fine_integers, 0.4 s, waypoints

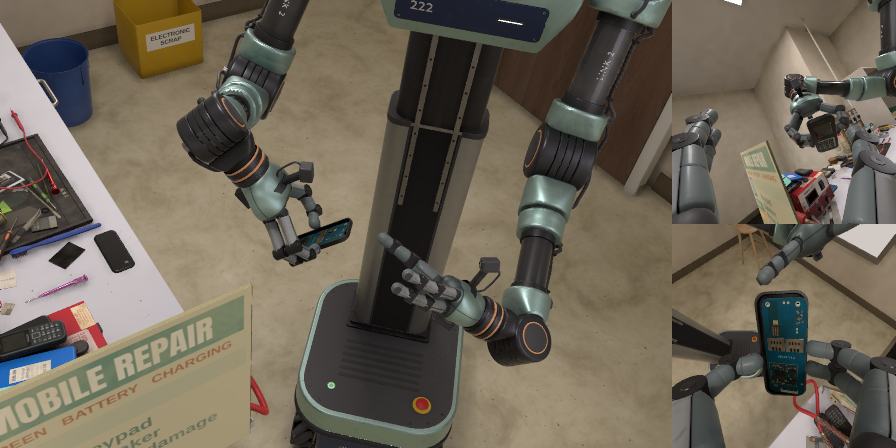R 437 -160 327, -3 64 -77, 100 5 1, 41, tips 0 -29 130, 12 29 131, -12 29 131. L 481 -39 368, -1 -87 49, -87 -24 -44, 126, tips 0 79 143, 12 -78 144, -12 -78 144. Camera 1167 -58 1112, -70 -7 -71, -19 98 9
43697,-15966,32682,-17682,-18610,-6463,4085,0,-2932,13010,1151,2874,13114,-1151,2852,13094,48070,-3909,36787,6185,-10934,18565,12610,0,7935,14324,1151,-7829,14419,-1152,-7829,14419

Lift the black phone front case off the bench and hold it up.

43658,-15961,32650,-8828,-25990,-9345,2597,0,-2179,12717,1151,2350,12988,-1151,2310,12935,48941,-4070,35904,6159,-10622,18789,12610,0,7964,14245,1151,-7862,14405,-1151,-7862,14405
